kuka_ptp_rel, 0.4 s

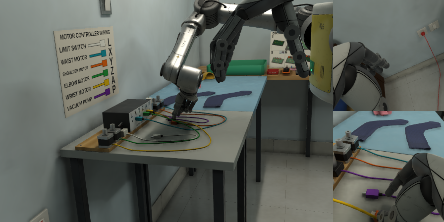R joints 97 39 -113 96 -103 93 17, 592 -228 36, 47 -17 -87, -35 -94 0, 15, tips 15 28 134, 16 73 136, 7 47 80, -11 43 71. L joints -20 77 64 128 93 -99 23, 371 563 320, 0 0 -100, -100 0 0, 104, tips 9 10 133, 25 -112 135, 7 -113 135, -11 -113 131. Torso joints 607. Base. Camera 444 1111 403, 13 -96 -25, -99 -12 -6

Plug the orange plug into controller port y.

R: PTP_REL {A1 -1.61, A2 -2.78, A3 0.23, A4 -3.15, A5 -0.30, A6 -0.31, A7 0.07}
R: GRIP(15.6)
L: PTP_REL {A1 0.01, A2 0.06, A3 0.02, A4 0.08, A5 0.03, A6 -0.01, A7 0.11}
